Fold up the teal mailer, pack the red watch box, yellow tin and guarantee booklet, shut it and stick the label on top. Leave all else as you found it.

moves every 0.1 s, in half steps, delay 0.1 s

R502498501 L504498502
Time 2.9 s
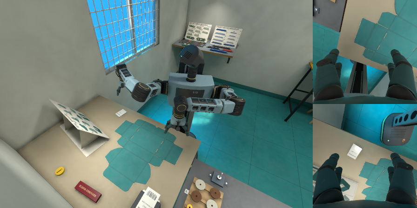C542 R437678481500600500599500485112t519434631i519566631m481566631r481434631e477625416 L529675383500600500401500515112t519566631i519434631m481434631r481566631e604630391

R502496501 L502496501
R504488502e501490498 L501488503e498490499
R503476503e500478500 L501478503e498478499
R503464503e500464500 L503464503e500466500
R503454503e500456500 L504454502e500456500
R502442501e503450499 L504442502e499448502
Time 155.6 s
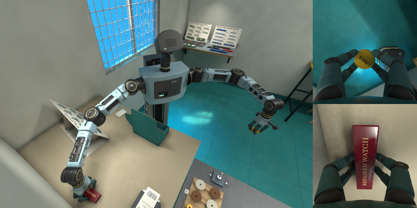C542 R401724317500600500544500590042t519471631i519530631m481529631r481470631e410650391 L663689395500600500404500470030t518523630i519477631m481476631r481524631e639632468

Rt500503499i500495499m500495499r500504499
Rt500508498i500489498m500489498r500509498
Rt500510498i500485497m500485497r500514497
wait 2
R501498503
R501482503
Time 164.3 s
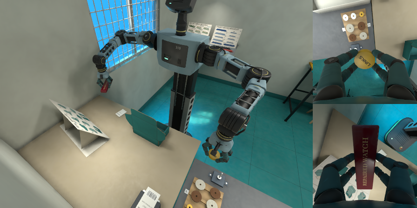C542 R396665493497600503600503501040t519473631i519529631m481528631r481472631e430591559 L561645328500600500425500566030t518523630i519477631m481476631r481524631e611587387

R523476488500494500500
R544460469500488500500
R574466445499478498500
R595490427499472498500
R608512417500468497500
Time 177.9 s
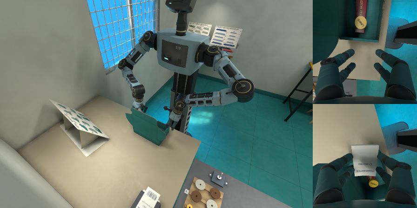C542 R468694441493600505579502562053t519466631i519535631m481535631r481466631e439631510 L526687406484599505549504587046t519531631i519469631m481469631r481531631e602601385

R581518417494452489500
R566550428494466489500
R541576454494480492500
R520586480
R504588499
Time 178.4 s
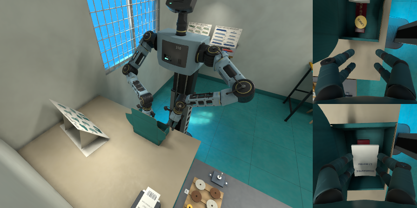C542 R483702425499600501556500583053t519466631i519535631m481535631r481466631e450633493 L526688406483599505549504587046t519531631i519469631m481469631r481531631e602601385

R499584506
R498570507
R498554504t500504500i500493499m500492499r500507499
R500530503t500501500i500498500m500497500r500502500
R500512503t500499500i500501500m500501500r500499500
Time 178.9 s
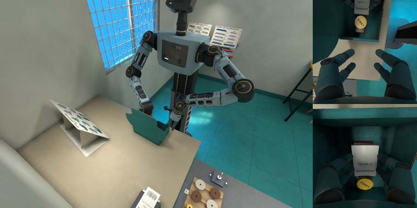C542 R483718425500600500556500583053t519466631i519535631m481535631r481466631e456637492 L526688406483599505549504587046t519531631i519469631m481469631r481531631e602601385

Rt500497500i500503500m500503500r500497500
R498502504500500500500t500495500i500505500m500505500r500495500
Rt500493500i500506500m500506500r500493500
Rt500495500i500503500m500504500r500495500
Rt500498500
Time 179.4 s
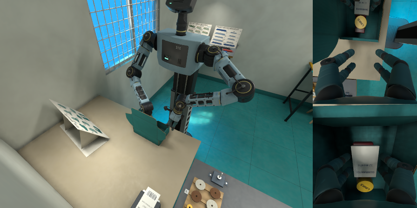C542 R483719425500600500556500583066t519459631i519541631m481541631r481460631e457637492 L526688406483599505549504587046t519531631i519469631m481469631r481531631e602601385

hold
hold
hold
hold
R498498504 L498498504
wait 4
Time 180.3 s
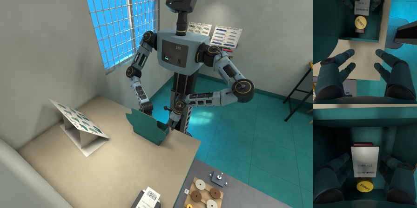C542 R483719425500600500556500583067t519458631i519541631m481542631r481458631e456637492 L526687406483599505549504587046t519531631i519469631m481469631r481531631e601601385

R500484503 L498492497497522502500
R500466503 L496484491494546505500i500501500m500501500r500499500
R500446503 L494478485490566507500t500496500i500506499m500506499r500494499
R500434503m500499500r500501500 L492474483489576508500t499500500i500501500m500500501r500499500
R500426503 L493472480487580510500t500496499i500505499m500505499r500494499
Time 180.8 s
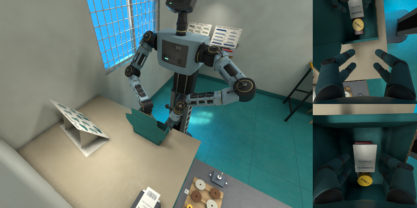C542 R483713425500600500556500583067t519458631i519541631m481542631r481458631e454636493 L525685404482598506571509570042t519530631i519472631m481472630r481528631e602600385

R500422503t500501500i500499500 L492472479487582510500t500500501i500499500m500499500r500501500
R495420506499498498500t500505500i500493500m500493500r500507500 L492472479487582510500m500499500
R491422512498498494500t500504500i500496500m500497500r500503500 L492472479486582511500t500501501i500498501e503478498
R483424520496496491500t500504500i500495500m500494500r500506500 L493472480486582511500
R476428528493494488500t500501500i500499500m500499500r500501500 L493470480484582512500t500499499m500500501
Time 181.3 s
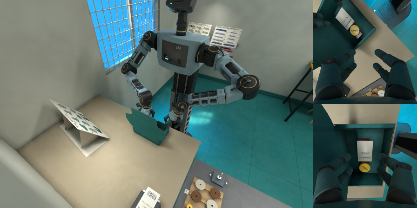C542 R482695426502600498555501583059t519462631i519537631m481538631r481462631e448632495 L523679399479597509597520514042t519529632i519471631m481471631r481528631e604596385

R466434535490494487500t500504500i500494500m500494500r500506500 L492470479484582512500
R460440540488494484500t500501500i500499500m500499500r500501500 L492472479482582513500t500498500i500502500m500501500r500499500
R451444542490494483500t500504499i500494499m500493499r500507499 L492472479482582513500t500499500i500501500
R448448541488496481500t500501500i500499500m500499500r500501500 L493472480482582513500m500502499
R444448535491500482500t500504500i500494499m500494499r500506499 L493472480481582514500i500501500m500501500
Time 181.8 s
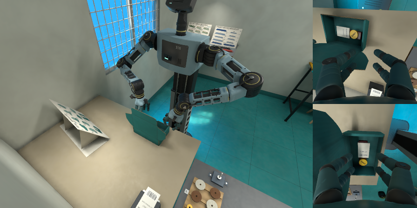C542 R474681433513599490551502586051t519466630i519533631m481532631r481468631e437628507 L521673394476596512583527452040t519528631i519472631m481472631r481528631e606592385

R442450529492504483500i500499500m500499500r500501500 L492472479482582516500
R439450518495506486500t500503500i500495500m500495500r500505500 L493472478482580516500e502484499
R437450510495508486500i500499501m500499501r500501501 L493472478480580517500i500501500m500501500
R434450499494508489500t500503500i500495500m500495500r500505500 L494472479479580516500t500496500i500507499m500506499r500494500
R434452492496508491500i500499500m500499500r500501500 L493472480478580517500t500500501i500501500m500501500r500500501
